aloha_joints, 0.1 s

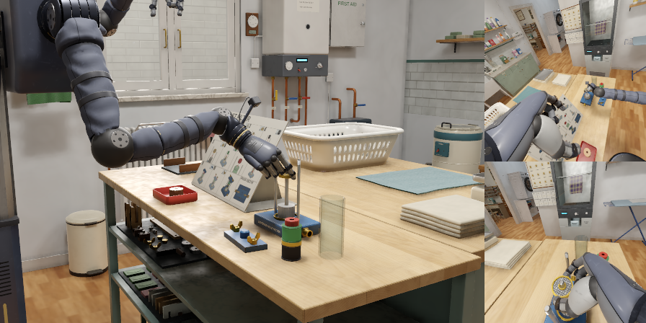R joints 0 29 -3 103 -19 -76 123, 522 -469 154, 66 -8 -74, -13 -99 -1, 26, tips 16 18 124, 16 72 125, 7 45 62, -10 43 56, -22 42 51. L joints 95 28 -53 104 100 -85 40, 424 -7 592, -26 -23 -94, -67 75 0, 47, tips 15 -4 125, 15 -89 126, 6 -43 74, -10 -40 66, -21 -39 59. Torso joints 924. Camera -324 -1482 436, 56 81 -19, 82 -57 0
[1.656, 0.494, -0.926, 1.821, 1.744, -1.489, 0.690, 0.49, 0.015, -0.004, 0.125, 0.015, -0.089, 0.126, 0.006, -0.043, 0.074, -0.010, -0.040, 0.066, -0.021, -0.039, 0.059, -0.002, 0.506, -0.048, 1.792, -0.325, -1.328, 2.145, 0.27, 0.016, 0.018, 0.124, 0.016, 0.072, 0.125, 0.007, 0.045, 0.062, -0.010, 0.043, 0.056, -0.022, 0.042, 0.051, 0.924]

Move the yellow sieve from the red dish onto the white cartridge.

[1.656, 0.494, -0.926, 1.820, 1.743, -1.489, 0.690, 0.49, 0.015, -0.004, 0.125, 0.015, -0.088, 0.126, 0.006, -0.043, 0.074, -0.010, -0.041, 0.066, -0.021, -0.040, 0.059, -0.010, 0.489, -0.074, 1.709, -0.363, -1.253, 2.201, 0.11, 0.017, 0.033, 0.122, 0.017, 0.058, 0.122, 0.007, 0.044, 0.063, -0.011, 0.043, 0.056, -0.021, 0.041, 0.052, 0.924]
